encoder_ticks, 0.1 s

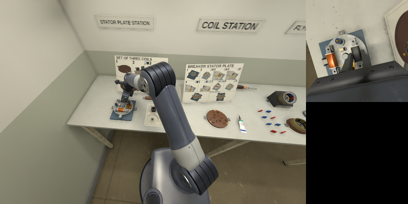R joints -39 53 66 24 49 -66, 488 430 909, -2 38 -93, 100 1 -1, 26. Torso joints 513. Base. Head 6 53. Camera 15 162 1531, 60 6 -80, 10 -100 0
1608,2656,2801,2317,2611,1300,26,513,0,0,2048,2112,2647

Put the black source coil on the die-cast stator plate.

1608,2659,2801,2318,2607,1297,0,513,0,0,2048,2111,2646
